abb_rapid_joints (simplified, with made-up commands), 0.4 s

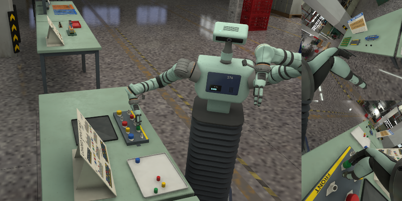R joints -40 34 43 119 111 -90 -29, 172 -484 68, 1 0 -100, 86 50 0, 33, tips 13 16 105, 18 61 106, 3 62 106. L joints 119 58 -77 91 121 -103 91, 522 120 484, 0 0 -100, -100 0 0, 81, tips 13 10 103, 18 -89 104, 3 -90 105. Torso joints 298. Base. Camera 1806 -103 1056, -88 -16 -44, -20 98 4
T_ROB_R: MoveAbsJ [-39.7,33.5,43.1,118.8,110.6,-90.2,-29.0], v10, fine, tool0;
T_ROB_R: g_MoveTo 32.6;
T_ROB_R: Set_thumb [12.8,16.4,105.2];
T_ROB_R: Set_index [18.0,61.4,105.5];
T_ROB_R: Set_middle [3.2,62.0,105.6];
T_ROB_L: MoveAbsJ [119.2,58.4,-76.6,90.6,120.7,-102.7,91.3], v10, fine, tool0;
T_ROB_L: g_MoveTo 80.6;
T_ROB_L: Set_thumb [12.7,10.3,103.3];
T_ROB_L: Set_index [17.8,-89.0,104.3];
T_ROB_L: Set_middle [3.5,-89.5,105.2];
Set_torso [297.5];
Set_base [0.0,0.0,0.0];

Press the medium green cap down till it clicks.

T_ROB_R: MoveAbsJ [-38.3,32.0,41.2,116.6,108.4,-89.5,-31.5], v30, fine, tool0;
T_ROB_R: g_MoveTo 32.4;
T_ROB_R: Set_thumb [12.6,16.7,104.2];
T_ROB_R: Set_index [17.9,61.5,105.5];
T_ROB_R: Set_middle [3.3,62.1,105.6];
T_ROB_L: MoveAbsJ [119.3,58.0,-76.7,90.3,120.7,-102.8,91.3], v10, fine, tool0;
